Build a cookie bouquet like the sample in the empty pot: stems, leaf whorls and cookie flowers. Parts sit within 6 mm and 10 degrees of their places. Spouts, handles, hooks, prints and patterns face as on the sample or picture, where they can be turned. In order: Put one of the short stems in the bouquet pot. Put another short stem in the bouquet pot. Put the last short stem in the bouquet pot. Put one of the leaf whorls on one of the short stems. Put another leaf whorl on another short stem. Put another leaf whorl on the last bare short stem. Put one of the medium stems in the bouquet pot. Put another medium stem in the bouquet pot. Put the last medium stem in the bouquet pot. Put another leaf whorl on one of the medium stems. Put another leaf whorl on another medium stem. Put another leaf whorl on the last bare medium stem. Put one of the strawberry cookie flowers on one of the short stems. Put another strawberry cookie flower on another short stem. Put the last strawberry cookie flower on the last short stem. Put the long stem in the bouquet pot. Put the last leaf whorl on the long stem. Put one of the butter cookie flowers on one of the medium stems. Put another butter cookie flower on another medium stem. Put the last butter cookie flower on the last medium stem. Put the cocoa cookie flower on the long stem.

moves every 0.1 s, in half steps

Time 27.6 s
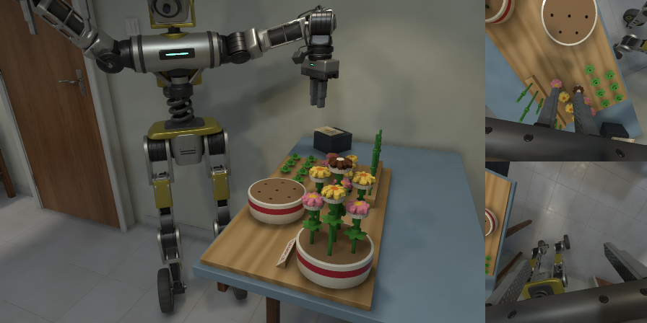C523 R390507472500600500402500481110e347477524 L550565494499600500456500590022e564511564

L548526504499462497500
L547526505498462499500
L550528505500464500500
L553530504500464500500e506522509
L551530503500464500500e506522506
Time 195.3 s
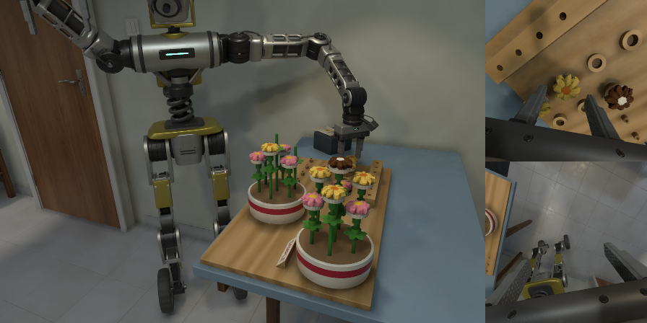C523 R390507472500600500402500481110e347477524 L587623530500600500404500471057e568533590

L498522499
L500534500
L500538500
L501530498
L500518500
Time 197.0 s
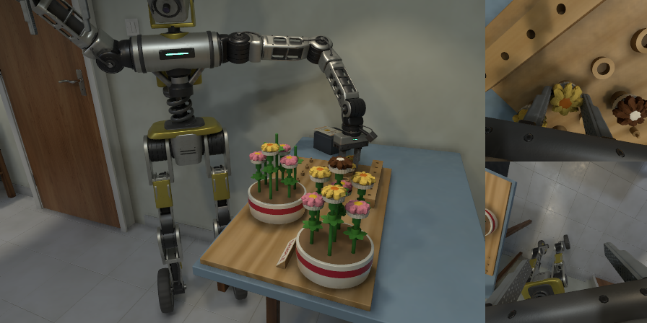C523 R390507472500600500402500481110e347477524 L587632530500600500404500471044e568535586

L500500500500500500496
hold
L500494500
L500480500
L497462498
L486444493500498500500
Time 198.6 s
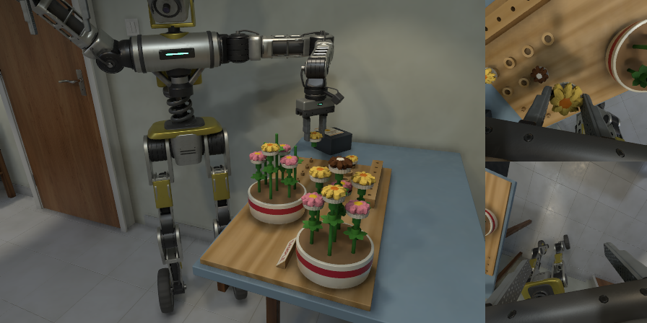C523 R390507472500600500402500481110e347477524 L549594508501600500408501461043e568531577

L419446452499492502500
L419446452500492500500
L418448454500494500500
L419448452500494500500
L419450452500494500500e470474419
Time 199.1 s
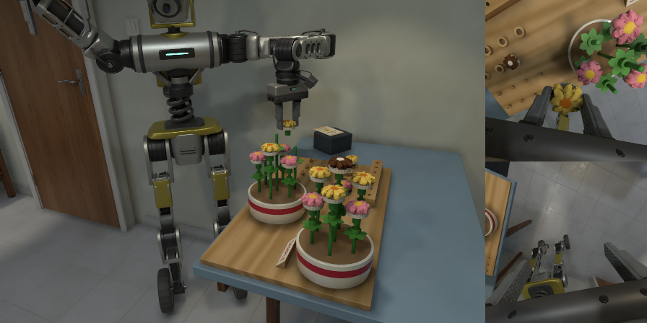C523 R390507472500600500402500481110e347477524 L526579495501600500411501454043e564529556

L420454454502494501500
L430464460
L451480472499498502500
L472492484
L490498493
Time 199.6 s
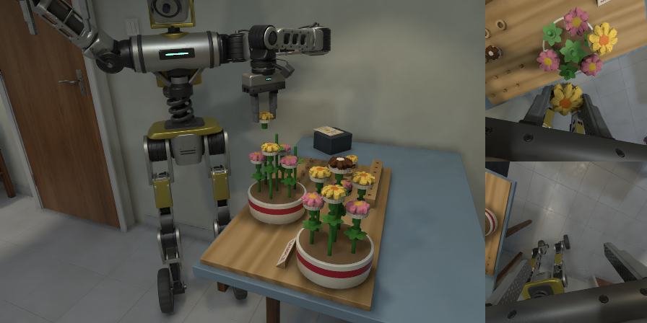C523 R390507472500600500402500481110e347477524 L510571486500600500413500452043e556524540

hold
hold
L503510495
L506522492
L504536493
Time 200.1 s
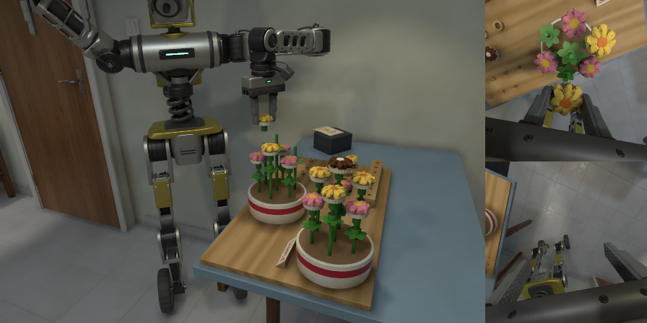C523 R390507472500600500402500481110e347477524 L510573485500600500413500452043e556525540

L502542497
L501534498
L500522500
L500516500
L500516500
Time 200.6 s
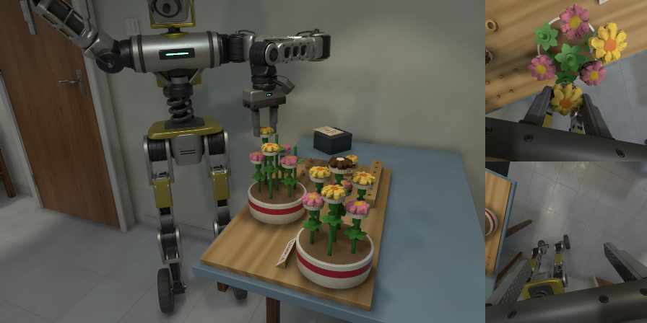C523 R390507472500600500402500481110e347477524 L510581484500600500412500452043e556528540

L500518500
L500520500
L500520500
L500520500
hold
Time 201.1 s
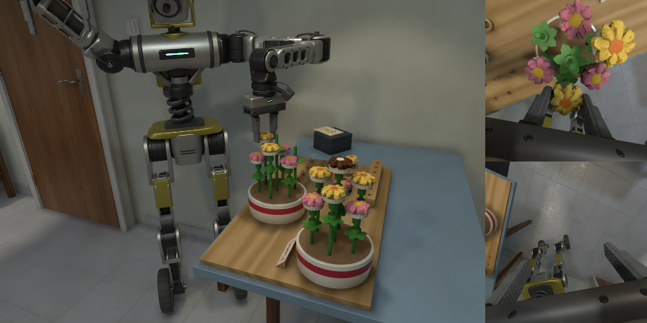C523 R390507472500600500402500481110e347477524 L510585484500600500413500452043e556530540

hold
L502504501501500498514
L502502501
hold
L500496500
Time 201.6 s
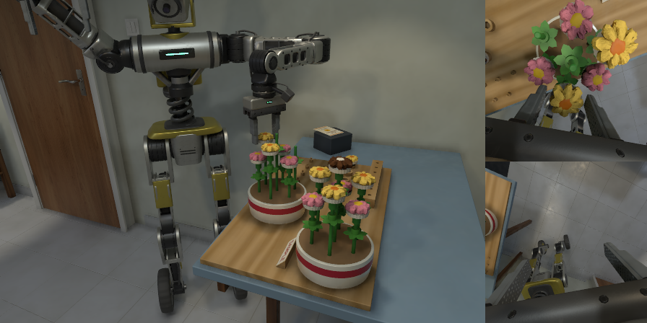C523 R390507472500600500402500481110e347477524 L511586484501600500413501452057e556530540

L500484500
L500470500
L502450501
L507438504
L529458522500496500500
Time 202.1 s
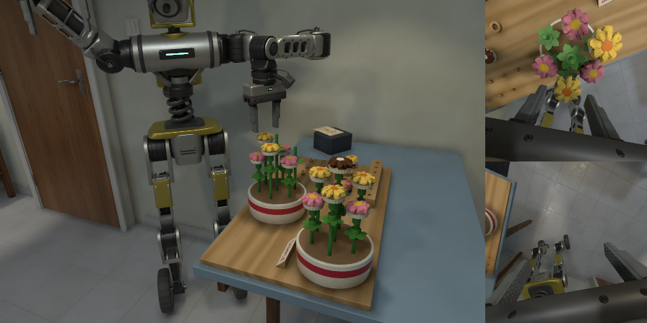C523 R390507472500600500402500481110e347477524 L511575484501600500413501452057e556526540

L553488540500492500500
L570512550499492502500
L579526555500490500500
L579536558502488501500
L577540557502486501500
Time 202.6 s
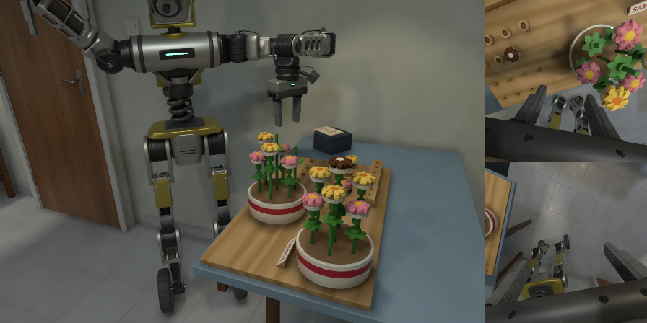C523 R390507472500600500402500481110e347477524 L530579498500600500417500444057e566529561

L577542557500484500500
L576542556501484498500
L576544556501484498500
L574546555500484500500
L574548555500484500500
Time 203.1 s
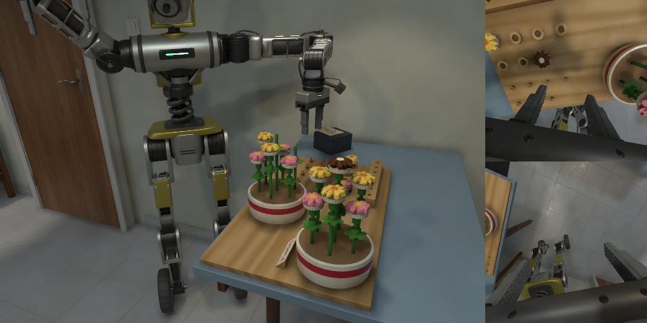C523 R390507472500600500402500481110e347477524 L551591514500600500427500432057e568531584

L574548555500484500500
L575548553500484500500
L572548554501484498500
L572550554501484498500
Re499500502 L572552554500486500500e492502533
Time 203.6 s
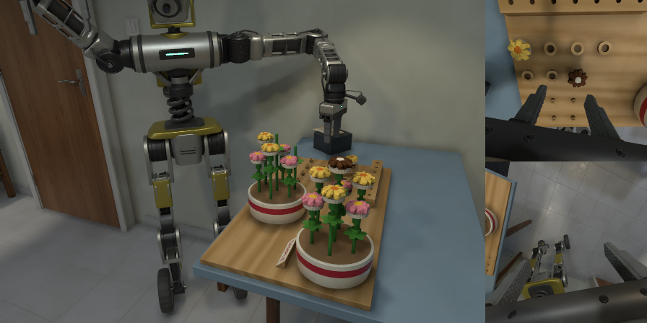C523 R390507472500600500402500481110e347477524 L572605529500600501438500421057e566530598

L574552552498488499500
L570552550498488499500
L566552549500488500500
L560548543500490500500
L542538531
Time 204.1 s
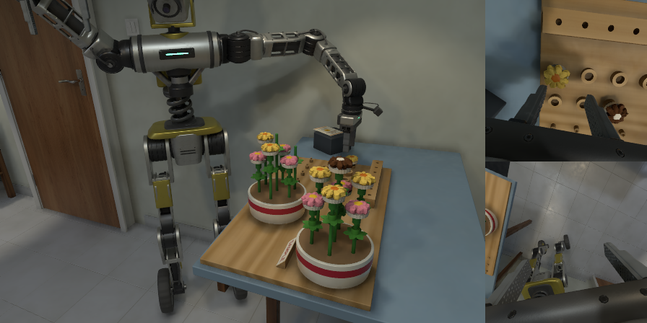C523 R390507472500600500402500481110e347477524 L591619543499600500448500415057e565530601

L524526518501498498500
L510514507
hold
L500500500
hold
hold
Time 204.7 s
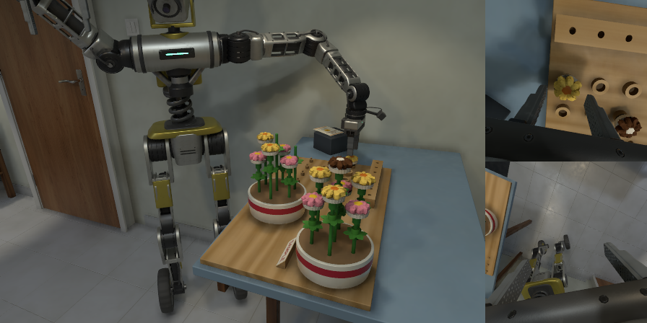C523 R390507472500600500402500481110e347477524 L594623545500600500448500414057e566531600

L498508499
L498518499
L498530499
L500538500
L500532500
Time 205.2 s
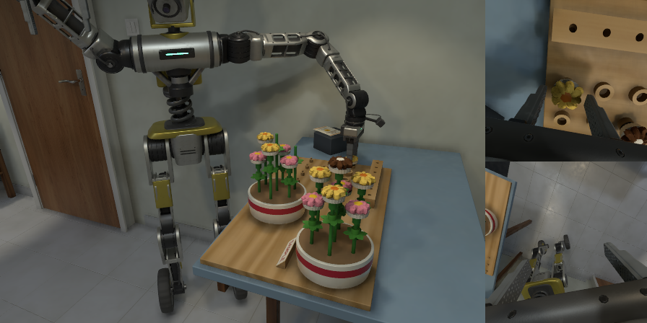C523 R390507472500600500402500481110e347477524 L594630545500600501448501414057e567532596

L500522500
L500510500
hold
hold
hold
L500500500500500500496
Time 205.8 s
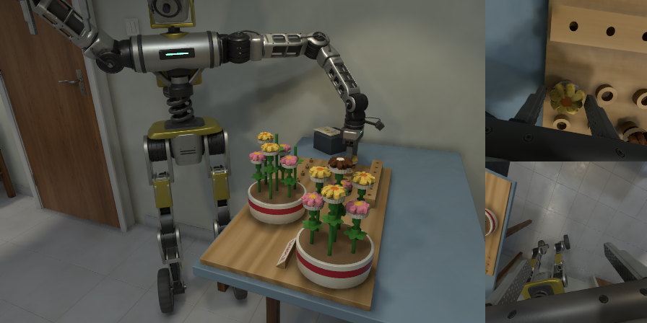C523 R390507472500600500402500481110e347477524 L594632545500600501448501414057e567532595

hold
hold
L500500500500500500496
hold
L500500500500500500496
